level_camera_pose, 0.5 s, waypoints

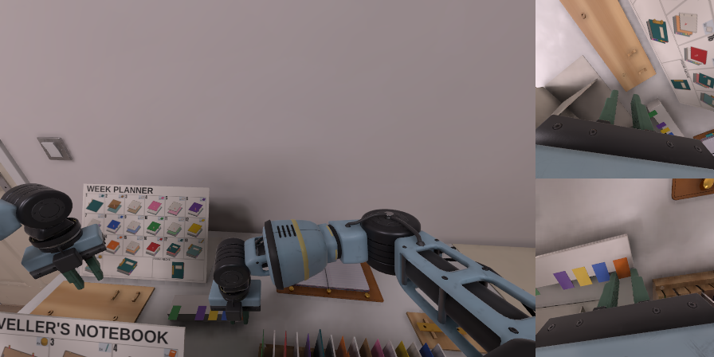R -71 547 262, 0 100 -1, 100 0 -1, 21. L -411 422 284, 0 100 0, 77 0 63, 24. Base. Camera 597, 0 49 87, 100 0 0
R482637315500600499600500499021 L397606321500600500577500563024 B500500500

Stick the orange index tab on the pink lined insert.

R497632323501600499597499523020
